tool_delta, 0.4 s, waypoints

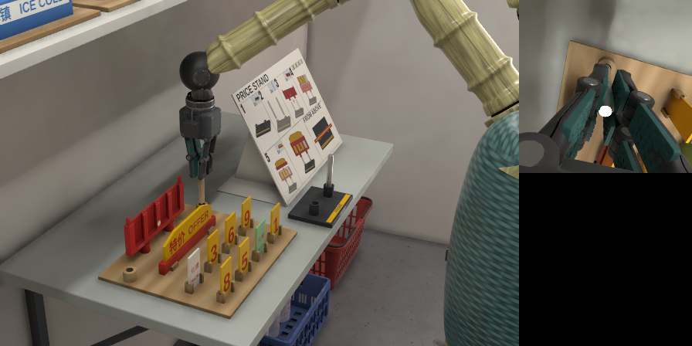R -120 742 1504, 0 100 0, 91 0 -42, 8. Base. Camera 866, 1 45 89, 100 -2 0

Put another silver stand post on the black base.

R500500480500500500492 B500500500
